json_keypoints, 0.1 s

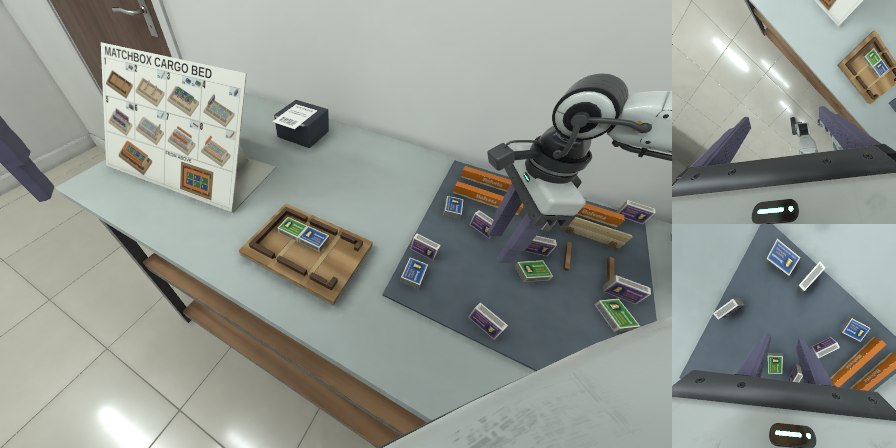R 353 -437 86, 0 0 -100, 91 -41 0, 49. L 492 239 307, 0 0 -100, 0 -100 0, 128. Base. Head -22 48. Camera 143 -29 524, 62 -25 -74, -37 -93 0
{"right": {"points": [352.6, -437.5, 205.6, 321.2, -423.0, 85.7, 384.2, -451.2, 85.6]}, "left": {"points": [491.8, 239.2, 426.6, 491.8, 164.9, 306.8, 491.6, 312.9, 306.5]}, "base": [0.0, 0.0, 0.000], "head": [-0.384, 0.839]}

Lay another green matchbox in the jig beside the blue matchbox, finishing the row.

{"right": {"points": [325.0, -484.6, 204.6, 292.6, -472.5, 84.7, 357.6, -495.8, 84.6]}, "left": {"points": [491.8, 239.0, 426.6, 491.9, 164.9, 306.7, 491.7, 312.9, 306.5]}, "head": [-0.386, 0.840]}
